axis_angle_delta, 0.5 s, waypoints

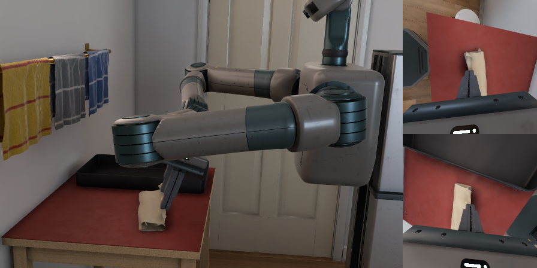R 512 -89 51, 31 8 -95, -92 -22 -32, 2. L 486 43 51, 32 9 -94, 92 23 33, 1. Base. Camera 272 1220 539, 10 -97 -23, -99 -11 3

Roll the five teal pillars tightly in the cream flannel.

right position: -0.7 -0.2 -0.7; rotation: 0.23 -0.97 -0.01 1.7; gripper: 0.0
left position: -0.8 -0.1 -0.7; rotation: 0.23 -0.97 -0.04 1.5; gripper: 0.2
base: 0.0 0.0 0.0
